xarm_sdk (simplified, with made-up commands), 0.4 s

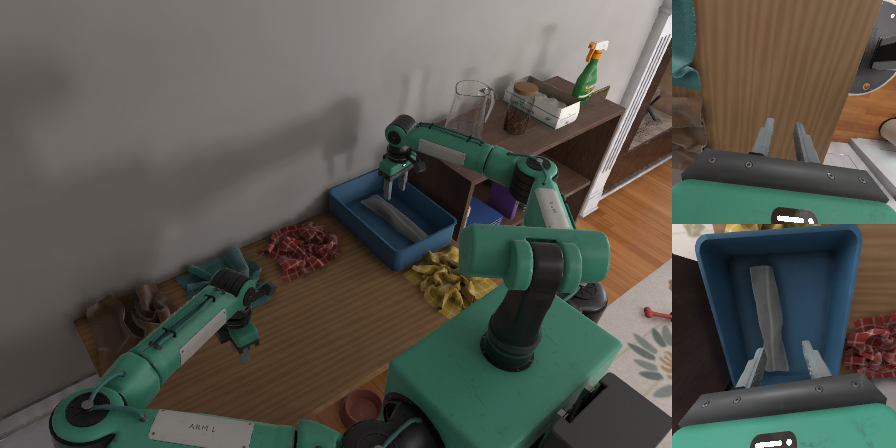R 720 -435 161, 0 -3 -100, -9 99 -3, 53. L 518 219 131, 0 0 -100, -100 7 0, 30. Base. Camera -157 535 1158, 57 -49 -66, -62 -78 4
right.set_servo_cartesian([719.8, -434.8, 161.2, -178.0, 0.1, -174.6])
right.set_gripper_position(411)
left.set_servo_cartesian([518.4, 218.8, 131.5, -179.9, -0.2, -94.2])
left.set_gripper_position(230)
base.move(0.0, 0.0, 0.0)

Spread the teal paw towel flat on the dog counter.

right.set_servo_cartesian([696.3, -392.8, 193.0, -179.9, 0.2, -170.2])
right.set_gripper_position(388)
left.set_servo_cartesian([518.4, 218.8, 131.5, -179.9, -0.3, -94.2])
base.move(0.0, -0.1, 0.0)
